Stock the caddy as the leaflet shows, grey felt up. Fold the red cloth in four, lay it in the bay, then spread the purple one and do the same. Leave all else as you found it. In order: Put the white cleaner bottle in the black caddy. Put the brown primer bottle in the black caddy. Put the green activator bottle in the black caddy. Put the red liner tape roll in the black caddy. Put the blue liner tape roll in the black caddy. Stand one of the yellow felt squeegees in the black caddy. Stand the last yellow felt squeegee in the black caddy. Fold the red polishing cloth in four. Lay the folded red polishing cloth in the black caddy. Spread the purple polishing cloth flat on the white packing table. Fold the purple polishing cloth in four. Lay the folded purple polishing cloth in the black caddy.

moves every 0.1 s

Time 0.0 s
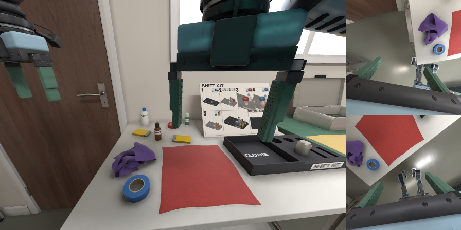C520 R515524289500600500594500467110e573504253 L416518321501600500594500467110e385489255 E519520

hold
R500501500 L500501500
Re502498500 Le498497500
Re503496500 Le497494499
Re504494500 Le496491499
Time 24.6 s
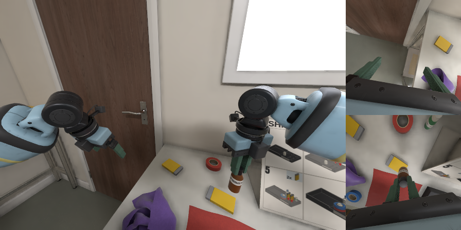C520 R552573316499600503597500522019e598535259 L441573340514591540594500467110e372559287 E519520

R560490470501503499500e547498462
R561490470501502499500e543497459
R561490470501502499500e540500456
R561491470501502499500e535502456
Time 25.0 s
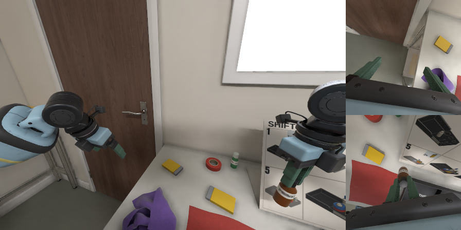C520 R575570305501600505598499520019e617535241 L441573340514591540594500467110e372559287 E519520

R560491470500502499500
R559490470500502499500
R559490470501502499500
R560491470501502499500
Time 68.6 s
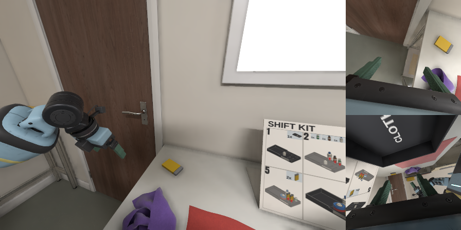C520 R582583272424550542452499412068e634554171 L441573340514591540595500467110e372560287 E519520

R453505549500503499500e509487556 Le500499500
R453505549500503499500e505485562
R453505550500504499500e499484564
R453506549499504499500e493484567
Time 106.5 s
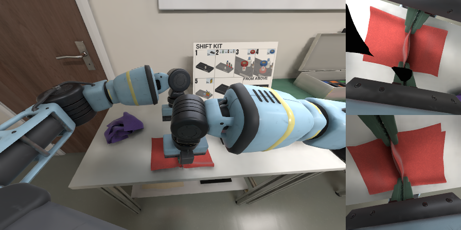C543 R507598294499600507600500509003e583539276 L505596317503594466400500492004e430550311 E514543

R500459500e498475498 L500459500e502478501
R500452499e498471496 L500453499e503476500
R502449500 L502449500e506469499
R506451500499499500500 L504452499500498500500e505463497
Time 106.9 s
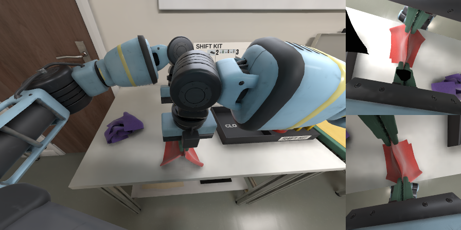C543 R507578294499600507600500508003e583528275 L505577317503594466400500492004e431539311 E514543

R518458502499491499500 L511459499500490500500
R531467504500481499500 L519468498499482500500
R546478507500473500500 L529478497499474500500
R556484509500469500500 L535484498500469500500e514486497
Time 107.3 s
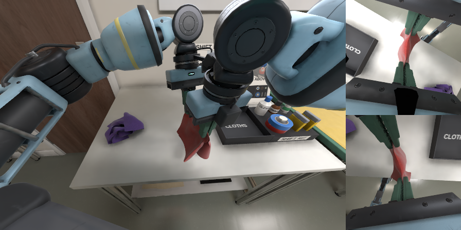C543 R523563297497600506592500538003e593524269 L515562316513594468408500462003e436530310 E514543

R559489509500467500500 L538488497500467500500e513486496
R558490510500466499500e539500473 L538490497500466500500e515490496
R556492511500466499500e534497472 L539492496501466499500e516492497
R555495512500467499500e529503476 L540496494501467499500e519494496
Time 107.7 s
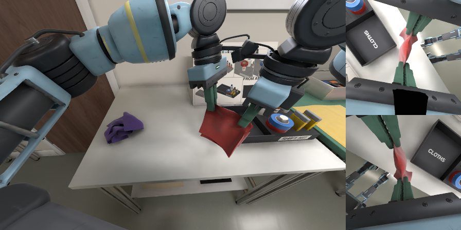C543 R548558301494600504563500578003e610525258 L531558314527594479437500422003e443524308 E514543

R554499513499467500500e524502477 L541499493500467500500e522490494
R553501514500466500500e520501479 L543501493500467500500
R552501515501466500500 L544502492500466500500
R550503515500467499500e512504487 L542503492500467499500
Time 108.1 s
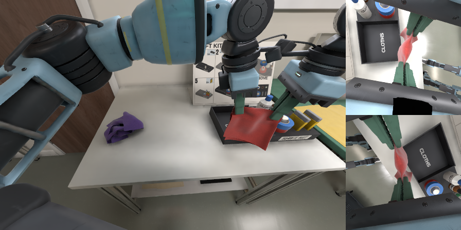C543 R570558307492600501519501598003e619527249 L550558311533594494482500402003e454519305 E514543

R541506515500473499500e507499491 L534506496500473499500
R529510516501480499500e502501498 L524510502500480499500
R514517521501489499500e496506507 L512518514500489500500
R503523528500496500500 L502523525
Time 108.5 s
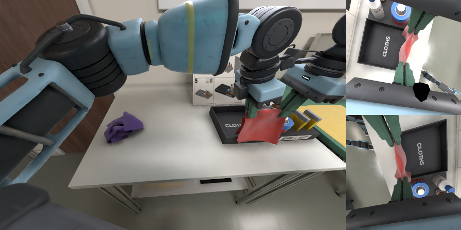C543 R581564315493600499495500600003e620528249 L559564314534594502506500400003e463519302 E514543

R498525534 L498525533
R497526535 L497525535
R498526534 L497526534
R498527532 L498527531
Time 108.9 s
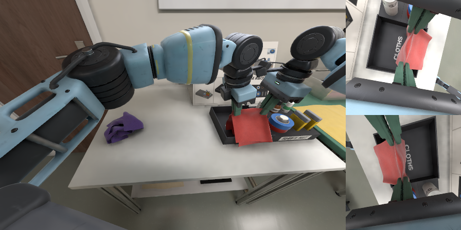C543 R581576329493600498494501600003e612533258 L557575328534594502506500400003e465528303 E514543

R497530528 L498530527
R498531523 L499531522e506517500
R498530517 L499530517e506515500
R499528513 L499527513e505515500
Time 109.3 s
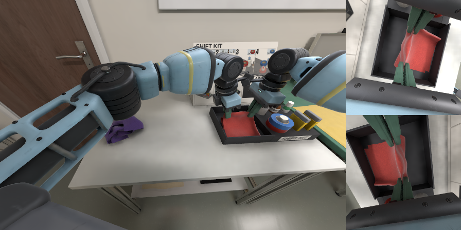C543 R580589338493600499494501600003e605539264 L557588337534594502506500400003e468536303 E514543

R499525510 L499525510e504515500
R499521508501500500517 L500521507500500500517e504512499
R500513504 L500512504
L500504501
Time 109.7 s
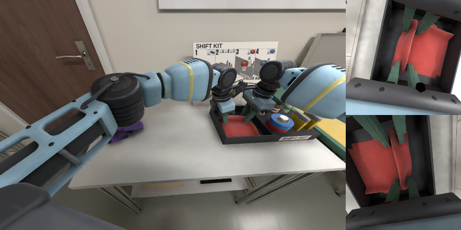C543 R580596341493600499494500600020e603543266 L557595340534594502506500400020e470541303 E514543

hold
hold
hold
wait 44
R500499502 L500499502
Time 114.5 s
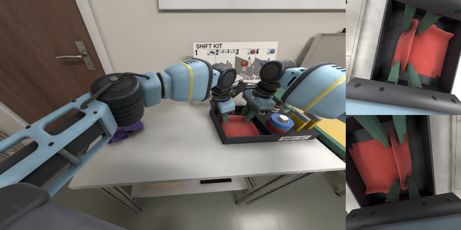C543 R580596341493600500494500600020e603543266 L557595340534594502506500400020e469541303 E514543

R499496509 L500496509
R499493516 L499493516
R499497519 L499497518
R499502516 L499502515
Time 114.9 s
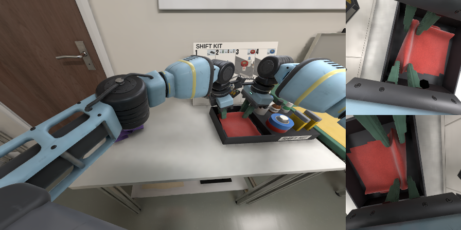C543 R579594346493600499494500600020e596542271 L556593345534594502506500400020e474541301 E514543

R499496507 L500496507
R500484498 L500485499
R501478494 L501479494
R501481494 L500480494
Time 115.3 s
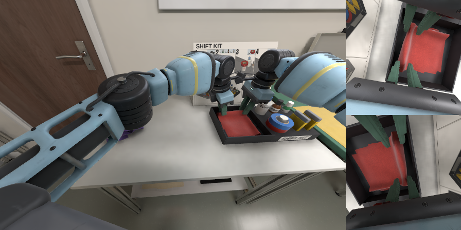C543 R579589347493600500494500600020e594540271 L556589346534594502506500400020e475539300 E514543

R500489497 L500489497
hold
L500500500
hold
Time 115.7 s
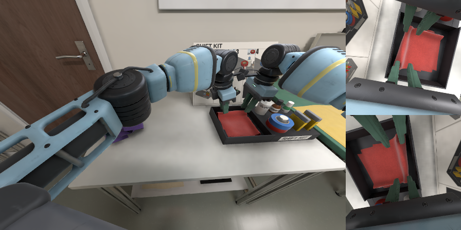C543 R579586346493600500494500600020e595539271 L556586345534594502506500400020e474538301 E514543

R500498500 L498498500
R500486500 L490491502
R500472499500501500512 L480485504500499500520
R498468497499508499500 L467487503500492501500e459486516
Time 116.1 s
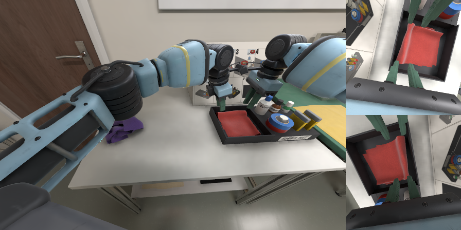C543 R579578346493600500497500600029e594536271 L550582346533594503508500400032e469536303 E514543

R497472494498518499500 L455494500499484503500e447483517
R497480492497528498500 L445499498498477504500e440483513
R498486491497536498500e504490495 L439502496498474505500e440484509
R497489490497540498500e505490496 L436503495498473505500e442485504
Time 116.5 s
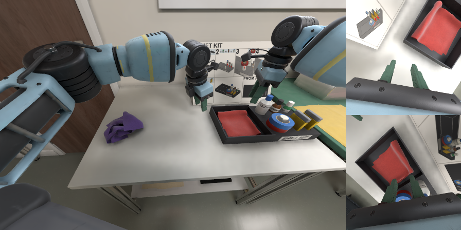C543 R578570343496600498540503591032e595530270 L527581345525596511541500409040e444528309 E514543

R497489489496541498500 L435502495497473505500e447488500
R496490489496541498500 L435503495496472505500e449490496
R496490489496541499500 L435504496496472504500e451492493
R495489489496541501500 L435503495495473504500e452493490
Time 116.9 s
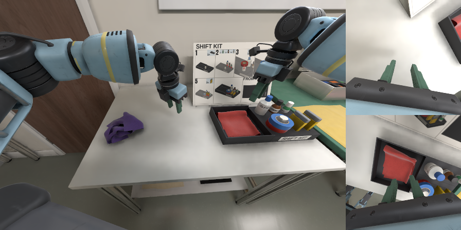C543 R576566338496600495586506551032e597527268 L499582343515598515574499433040e421523308 E514543

R496489489496541501500 L435503494495473504500
R495488489496541501500 L436502494495473503500
R495490489496541502500 L435504494495472503500e456499483
R495490490496540502500 L436502494495473503500
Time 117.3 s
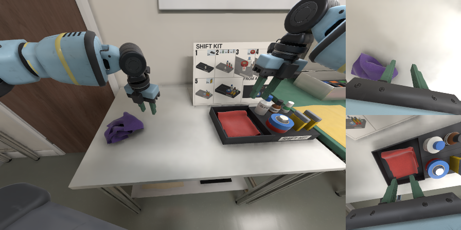C543 R574561334491599494599509493032e600526266 L471584341505599512595499468040e401523301 E514543

R495489490497541503500e511495491 L437502493494473502500
R495489490498541504500e514493489 L437503493494473501500
R495489490498541504500 L437503493494473500500
R495490491498539504500 L440502494495474500500
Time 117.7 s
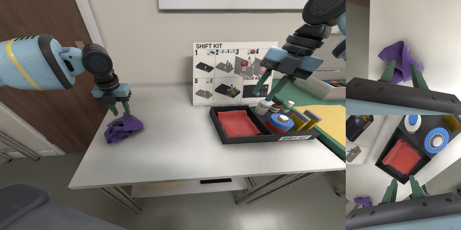C543 R572556329483599499577512437032e606524261 L444584338501600505600498508040e383526291 E514543

R495490492498537504500 L445504494495476501500e470508475
R497492494499530503500 L462508496496483501500
R498494496499521502500 L481512498498491500500
R499498498499511502500 L493510500
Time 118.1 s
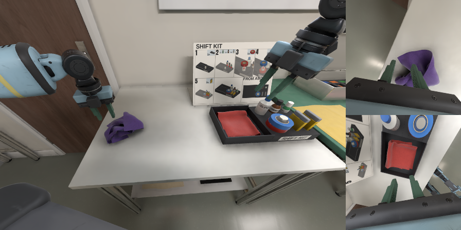C543 R571553327480598505546513412032e610523257 L430588336500600500596500529040e373530283 E514543

hold
R500500500500500500500
R500500500
L500502500
L502509499
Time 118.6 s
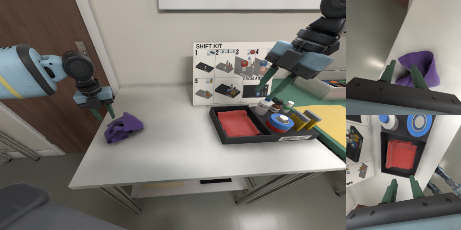C543 R570553327480598505546514412032e610523257 L430589337500600500596500529040e373530283 E514543

L503517499
L503519499
L502517499
L501515499
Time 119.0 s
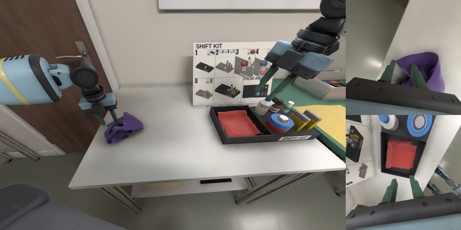C543 R570553327480598505546513412032e610523257 L431596336500600500596500529040e374532284 E514543

L501511500
L500506500
hold
L500502500500500500490
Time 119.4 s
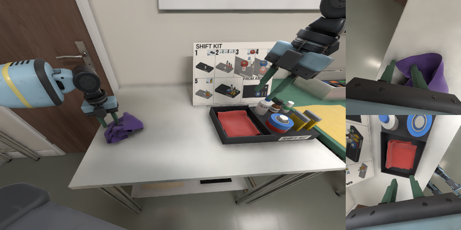C543 R570553327480598505546514412032e610523257 L431599336500600500596499529040e373533285 E514543

L500502500500500501490
L499502500499500501490
L499502500499500500490
L499502500500500500490
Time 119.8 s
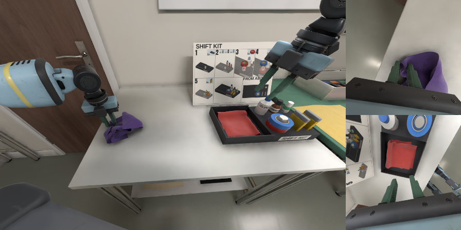C543 R570553327480598505546514412032e610523257 L431599336500600500596500529021e374533285 E514543

L499502500500500501490
L499502499500500501493
L499502499500500500495
hold
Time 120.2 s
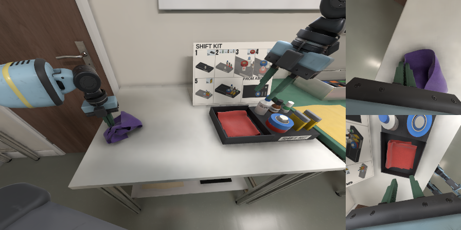C543 R570553327480598505546514412032e610523257 L431599336500600500596500529003e373533285 E514543

L499503500
hold
hold
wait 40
L500489500
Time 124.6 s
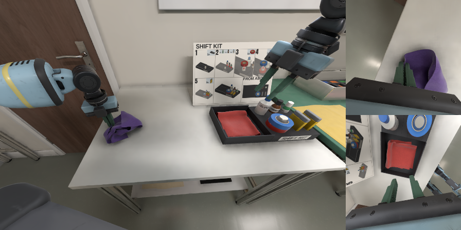C543 R570553327480598505546514412032e610523257 L431599336501600501596499529003e374534285 E514543

L502475499e501490499
L509464499e506483502
L518462497500500499500
L531463495501502495500
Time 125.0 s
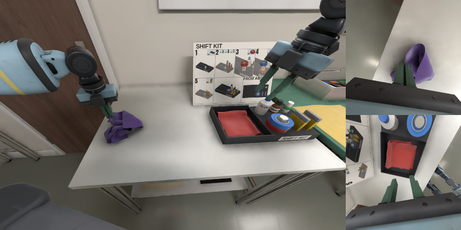C543 R570553327480598505546513412032e610523257 L437583335502600501596498529003e375528285 E514543

L543463493502503489500
L549464492502504488500
L551463492502504489500
L552463492501503489500
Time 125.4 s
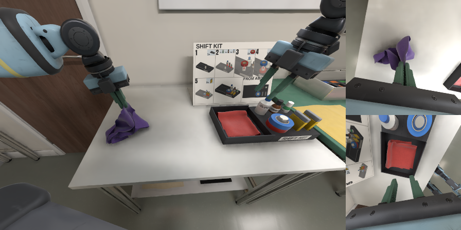C543 R570553327480598505546513412032e610523257 L458567332518598503596481523003e381523289 E514543

L551463492501503489500
L551463492502503489500
L551463492502503489500
L551463491502503489500
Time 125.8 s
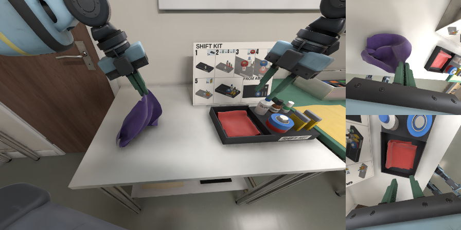C543 R570553327480598505546513412032e610523257 L480551328534594504592466518003e391517294 E514543

L552463491502503489500
L552463491502503489500e528484508
L551463492502503489500e528484506
L551462492502503489500e532493510
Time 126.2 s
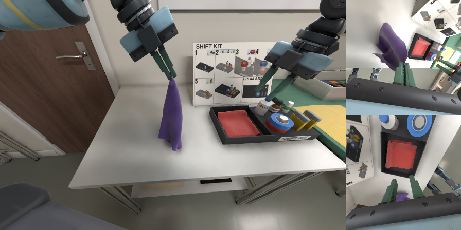C543 R570553327480598505546513412032e610523257 L500537325547588505587453514003e404510298 E514543

L551462491502504489500
L550463492502503489500
L551462492502503489500
L550463491502503489500
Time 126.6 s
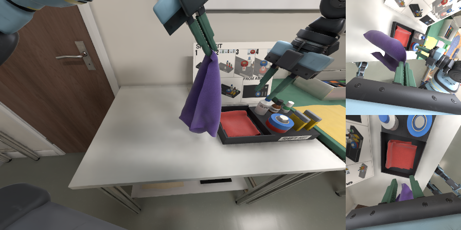C543 R570553327480598505546513412032e610523257 L524519321562579504578438508003e419507301 E514543

L547464491502503489500e534487498
L537471494502502491500
L527479496501502494500
L514490498501501497500
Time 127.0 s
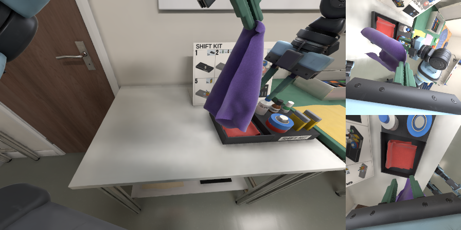C543 R570553327480598505546513412032e610523257 L538508318569572504572430504003e432503300 E514543

L505497499
R500500500 L500499500500500499500
hold
hold
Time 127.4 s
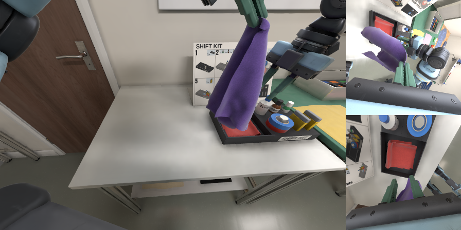C543 R571553327480598505546513412032e610523257 L539507318570571504571429504003e433503300 E514543

hold
hold
hold
hold
